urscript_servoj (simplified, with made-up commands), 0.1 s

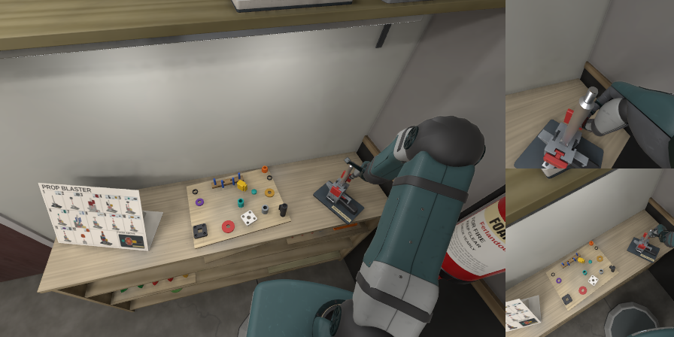R joints 15 47 106 -13 30, 648 -127 174, 18 26 -95, 78 -62 -2, 0, tips 15 39 124, 16 56 125, 6 44 63. Torso joints 781. Base. Head 11 51. Camera 15 187 927, 61 12 -78, 19 -98 0
servoj([0.2631, 0.8227, 1.8480, -0.2208, 0.5220])
rq_move(255)
set_thumb([0.015, 0.039, 0.124])
set_index([0.016, 0.056, 0.125])
set_middle([0.006, 0.044, 0.063])
set_torso([0.781])
set_base([0.000, 0.000, 0.0000])
set_head([0.1892, 0.8947])

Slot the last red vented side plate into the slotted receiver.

servoj([0.2649, 0.8400, 1.8466, -0.2460, 0.5368])
rq_move(254)
set_thumb([0.016, 0.053, 0.120])
set_index([0.018, 0.044, 0.120])
set_middle([0.006, 0.045, 0.063])
set_base([0.000, 0.000, 0.0004])
